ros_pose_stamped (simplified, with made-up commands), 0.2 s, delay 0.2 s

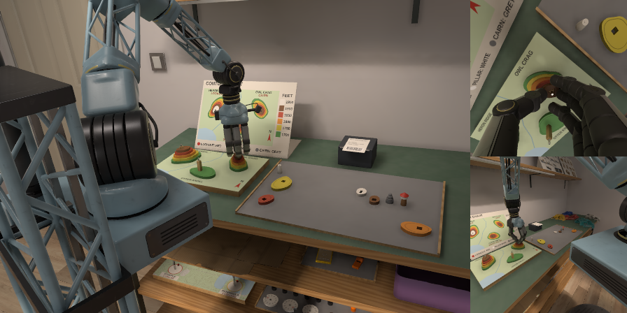R 634 311 96, 0 -3 -100, -59 -81 2, 16, tips 0 -15 175, 30 11 177, 0 25 179, -30 11 177. Base. Camera -219 -661 661, 59 69 -42, 73 -68 -9
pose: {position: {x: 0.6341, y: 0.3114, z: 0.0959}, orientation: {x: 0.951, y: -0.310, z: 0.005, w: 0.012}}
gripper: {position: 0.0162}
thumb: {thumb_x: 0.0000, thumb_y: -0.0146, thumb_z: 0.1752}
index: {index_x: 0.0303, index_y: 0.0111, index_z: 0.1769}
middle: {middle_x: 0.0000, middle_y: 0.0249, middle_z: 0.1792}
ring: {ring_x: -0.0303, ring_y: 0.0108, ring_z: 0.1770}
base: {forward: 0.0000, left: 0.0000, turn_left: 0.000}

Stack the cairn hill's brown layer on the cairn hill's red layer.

pose: {position: {x: 0.6334, y: 0.3112, z: 0.0978}, orientation: {x: 0.951, y: -0.310, z: 0.005, w: 0.011}}
gripper: {position: 0.0347}
thumb: {thumb_x: 0.0000, thumb_y: -0.0326, thumb_z: 0.1762}
index: {index_x: 0.0303, index_y: 0.0314, index_z: 0.1784}
middle: {middle_x: 0.0000, middle_y: 0.0329, middle_z: 0.1782}
ring: {ring_x: -0.0303, ring_y: 0.0306, ring_z: 0.1785}
base: {forward: 0.0002, left: 0.0000, turn_left: 0.000}
